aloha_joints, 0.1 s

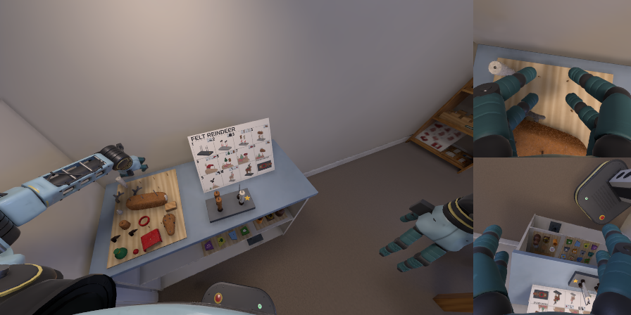R joints 123 108 -117 135 -93 100 75, 303 -380 306, 0 1 -100, -71 71 1, 112, tips 19 -66 131, 19 66 131, -19 66 131, -19 -66 131. L joints 34 71 -53 82 47 -51 150, 526 551 144, 42 33 -84, 61 -79 0, 36, tips 19 26 131, 19 -26 131, -19 -26 131, -19 26 131. Torso joints 788. Base. Camera 131 12 728, 67 10 -73, 14 -99 0
[0.591, 1.247, -0.922, 1.435, 0.820, -0.888, 2.618, 0.32, 0.019, 0.026, 0.131, 0.019, -0.026, 0.131, -0.019, -0.026, 0.131, -0.019, 0.026, 0.131, 2.149, 1.884, -2.036, 2.364, -1.620, 1.750, 1.303, 1.00, 0.019, -0.066, 0.131, 0.019, 0.066, 0.131, -0.019, 0.066, 0.131, -0.019, -0.066, 0.131, 0.788, 0.000, 0.000, 0.000]

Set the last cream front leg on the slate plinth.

[0.608, 1.269, -0.959, 1.263, 0.888, -0.782, 2.566, 0.32, 0.019, 0.026, 0.131, 0.019, -0.026, 0.131, -0.019, -0.026, 0.131, -0.019, 0.026, 0.131, 2.149, 1.883, -2.034, 2.364, -1.618, 1.752, 1.304, 1.00, 0.019, -0.066, 0.131, 0.019, 0.066, 0.131, -0.019, 0.066, 0.131, -0.019, -0.066, 0.131, 0.787, 0.000, 0.000, 0.000]
